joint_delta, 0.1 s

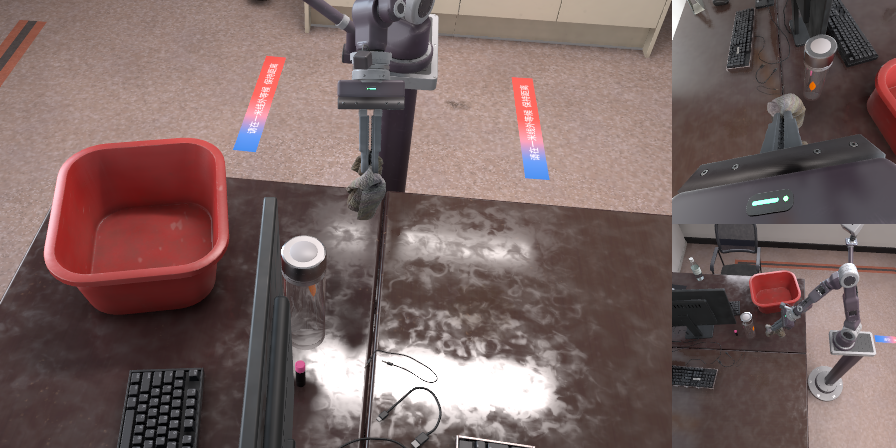R joints 33 18 33 130 37 -4 -49, 520 -43 269, 62 7 -78, 11 -99 0, 5. Camera 1436 -18 1096, -68 -6 -73, -11 99 2

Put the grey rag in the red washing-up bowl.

R522480463481492541507495
